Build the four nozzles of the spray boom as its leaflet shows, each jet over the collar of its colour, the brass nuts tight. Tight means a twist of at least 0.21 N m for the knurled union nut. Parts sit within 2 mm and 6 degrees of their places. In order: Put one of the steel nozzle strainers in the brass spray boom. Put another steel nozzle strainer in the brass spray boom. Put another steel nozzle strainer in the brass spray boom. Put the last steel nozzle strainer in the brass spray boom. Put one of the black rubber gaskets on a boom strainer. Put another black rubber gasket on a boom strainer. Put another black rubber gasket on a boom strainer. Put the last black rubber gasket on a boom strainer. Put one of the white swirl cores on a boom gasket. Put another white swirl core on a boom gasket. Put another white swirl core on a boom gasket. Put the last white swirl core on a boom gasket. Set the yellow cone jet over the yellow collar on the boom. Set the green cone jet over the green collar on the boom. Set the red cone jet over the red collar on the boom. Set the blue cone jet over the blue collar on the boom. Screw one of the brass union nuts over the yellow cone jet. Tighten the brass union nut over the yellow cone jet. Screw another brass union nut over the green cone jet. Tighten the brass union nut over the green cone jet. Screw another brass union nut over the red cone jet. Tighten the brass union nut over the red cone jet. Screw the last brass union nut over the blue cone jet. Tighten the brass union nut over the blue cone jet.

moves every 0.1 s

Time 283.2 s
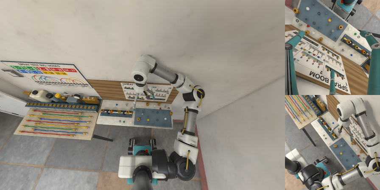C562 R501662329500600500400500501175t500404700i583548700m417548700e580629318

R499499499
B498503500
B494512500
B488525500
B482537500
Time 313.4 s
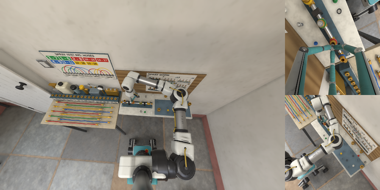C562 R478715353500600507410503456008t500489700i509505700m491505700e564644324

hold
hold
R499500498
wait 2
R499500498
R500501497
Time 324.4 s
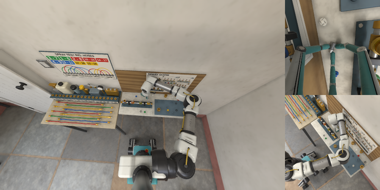C562 R513742376502597522438518424020t500483700i513508699m486509700e589656319

Ri496498500
Ri496497500
Ri496497500
Ri496498500
Ri499500500m501499500
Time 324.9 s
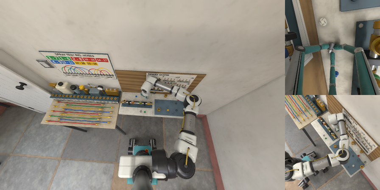C562 R513743376502597522438518424018t500481699i508505700m485509700e589656319

Rt500505499i495497498m506496498
Rt500506498i495496497m507496497
R499498499t500506498i495495497m506496498
R499496499t500506498m503498499
R499493499
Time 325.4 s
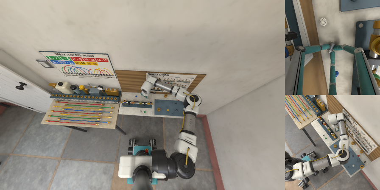C562 R513742376502597522438518424012t500483699i506505698m490507698e589656319

R499490499i497495499m502497500
R499485499t500505499i497494499
R499480499
R499480498500499500500
R499486498
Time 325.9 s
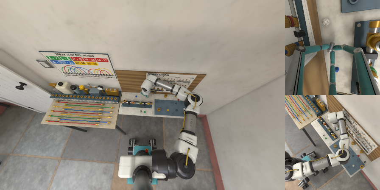C562 R513736376502597522438518424012t500482699i506504699m490506699e589653318

hold
R499497499500500500500
Ri498494498m501497499
hold
R499497499
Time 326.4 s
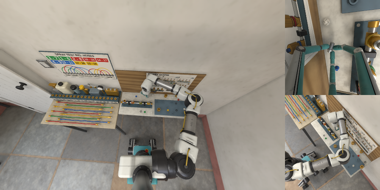C562 R513735376501597522438518424012t500482699i506504699m490506699e590652318

R499490497e502493499
R498479494501500500500
R496468491503501502500
R493462488505501505500
R490463486509502510500
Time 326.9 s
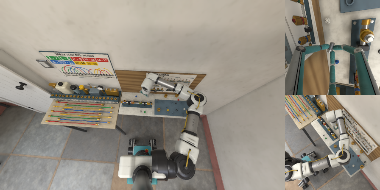C562 R511725373498597526437519425012t500482699i506504699m490506699e592647317

R488467485512503514500
R484472485514504517500
R481476486515504518500
R478480486515503519500
R476483486515503519500
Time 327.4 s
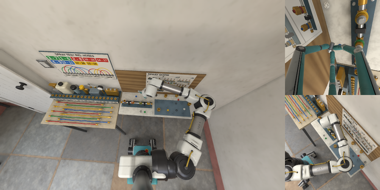C562 R504715370480588544429518432012t500482699i506504699m490506699e603646311

R474484486515503520500
R473485487515503520500
R473486487515502520500e513514491
R473488487515502519500t500507498m500497499
R472490486514502519500
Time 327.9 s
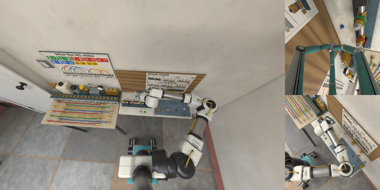C562 R491707366458565564422511438012t500482699i506504699m489506698e608652308

R470493485514502520500
R469496485514501520500e500552496
R470499485514501520500e498567492
R477500489511501515500e498560491
R485500493507501511500e499543491
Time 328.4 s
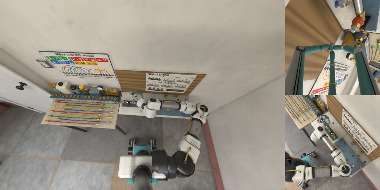C562 R479705361446540574420500441012t500482699i506504699m489506698e607672307

R490499496505500507500e500528492
R491500495504500505500e500529491
R491500495503499504500e498537487
R492500496503500504500e497546482
R490500495503499504500e493556477
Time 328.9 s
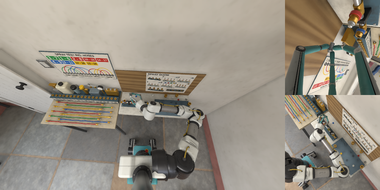C562 R475704360443533575420497440012t500482699i506504699m489506698e606686303

R484498492504498504500e482576467
R485497492504498505500e471593453
R494500497504501505500e462603435
R499503500504502506500e449603418
R499506500505503507500e439594409
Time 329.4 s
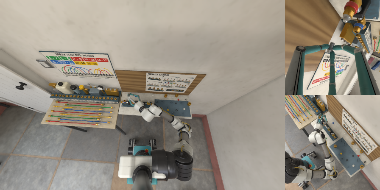C562 R471704358440526575421494439012t500482699i506504699m489506698e593722284

R495507498506503508500e440573415
R492507496506502508500e449551428
R488506495507502509500e455535437
R480508491508502511500e446531429
R471511488509503513500e438526423
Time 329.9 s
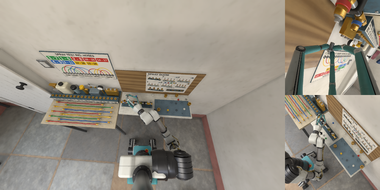C562 R466706357439511578421490440012t500482699i506504699m489506698e570746254

R467521486508504511500e434519422
R468529487505505506500e440509432
R477534490502505503500e457503447
R487531494501504501500e473500463
R495522497e488499479
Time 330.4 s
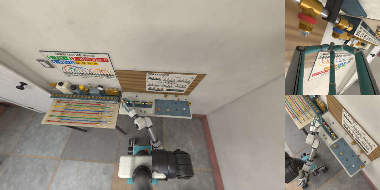C562 R457718354443502582418487444012t500482699i506504699m489506698e549750228

Re495499491
R499502499500501500500
R499500499
hold
hold
hold
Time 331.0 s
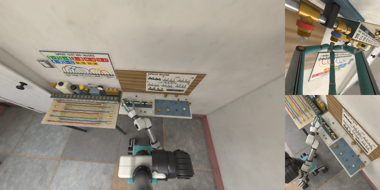C562 R457719354444502583418486445012t500482699i506504699m489506698e546750225

R499500499501500499500
R499502500502500499500
R499503500e502500500
R499504500e499500497
R499503499e497500495
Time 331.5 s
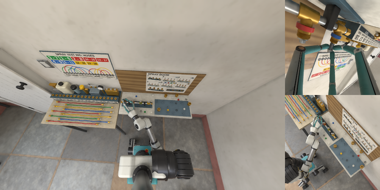C562 R457721354444501583418488444012t500482699i506504699m489506698e547750225

R499504499e497500495
R499504499e497500496
R499504499e497500496
Re498500497
R499503499
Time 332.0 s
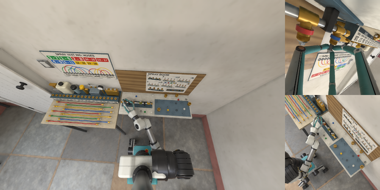C562 R457721354444500583418488444012t500482699i505504699m488506698e545750223

Ri500495499
hold
hold
R499498499
R499495499e493499497
Re492499497
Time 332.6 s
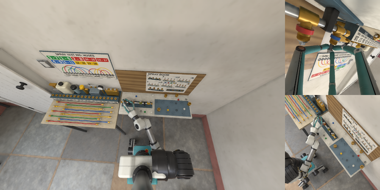C562 R457721354444501583418488444012t500482699i506504699m488506698e544750222

R499495499
hold
hold
hold
hold
R499500500499500498500
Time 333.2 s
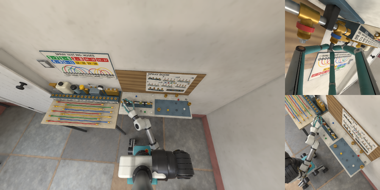C562 R457720354444501583418488444012t500482699i506504699m488506698e543749221

R498500500499500496500e490498497
R498501500e488498496
R498502499e490498495
R499503499e493498495
R499503499e495498496
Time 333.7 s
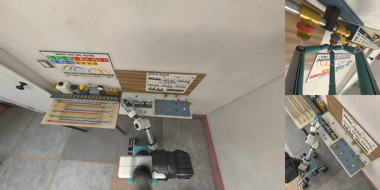C562 R457721354444504583417490444012t500482699i506504699m488506698e539749220

R499504499e496498496
R499505499e496499496
Rm503498500
hold
Rm506498498
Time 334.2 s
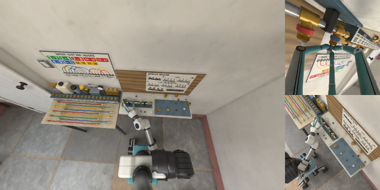C562 R457722354444503583417490444013t500483699i505504698m486506699e537748219

R499502500
hold
hold
R499498500
R499495500
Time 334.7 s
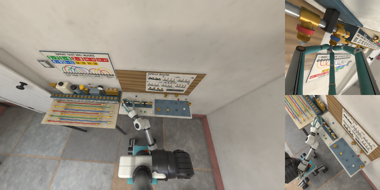C562 R457722354444503583417490444013t500483699i505504698m486506699e537748219

R499495498
R500496497t500505499i500496500m504497499
Ri500497500m502497500
hold
Ri499497499
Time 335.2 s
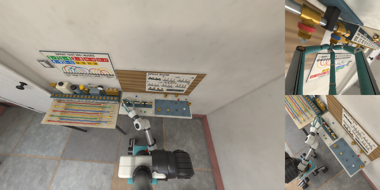C562 R457721353444504583417490444013t500483699i507504699m488507699e536748218

hold
hold
R500497498498500500500
R500496498496500500500e495499500
R500497499e496499500
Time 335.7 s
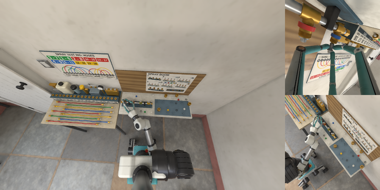C562 R457721353444505583417489445013t500483699i507504699m488507699e535748217

R500500499
R499502499
R499503499
R499503499
hold
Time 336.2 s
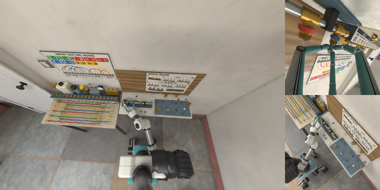C562 R458722353444507583417488445013t500483699i507504699m488507699e536748217

R499501499
hold
hold
hold
R499500499
R499501499t500504499i499498500
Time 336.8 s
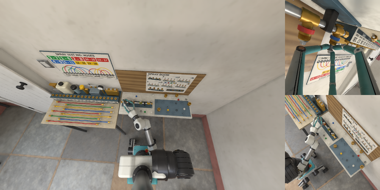C562 R458722353444507583417488445013t500483699i507504699m488507699e536748217

Rt500501500i500499500m501499500
Rt500499500i501500500m499500500
Rt500499500i502500500m499501500
Rt500498500i503501500m498501500
Rt500498500i503501500m497501500
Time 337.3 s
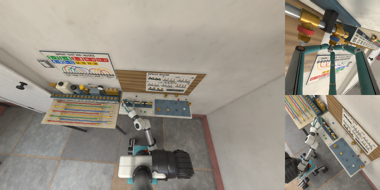C562 R458723353444507583417488445017t500480700i508505699m486508700e536748217

Rt500498500i504501500m497501500
Rt500500499i504501500
Rt500502500
R501499498t500502500
R502498495i503500501
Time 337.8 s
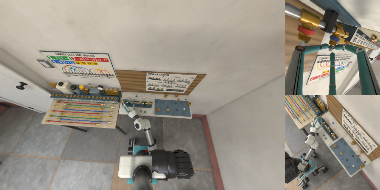C562 R458723353444507583417488445021t500481700i511507699m484509700e536748217

R505497491
R507495488
R510492483
R511489481i504503500
R509490484
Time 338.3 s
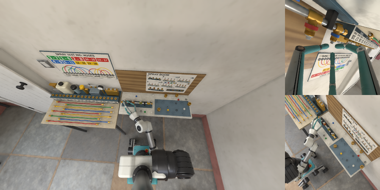C562 R462720347444507583417488445024t500481699i515508700m484509700e538747212

hold
hold
hold
hold
R499490500498498499500t500499500m499501500
R499481502496495497500e491502517
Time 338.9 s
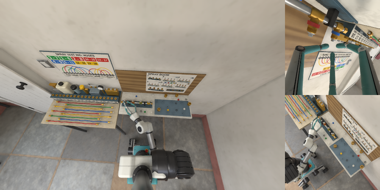C562 R462719346444507582417488445025t500481699i517509700m484509700e538747210

R499472506494490494500
R499469511491486491500
R500469516490483491500
R502471518489482491500e507500593
R509476514488485490500e521496593
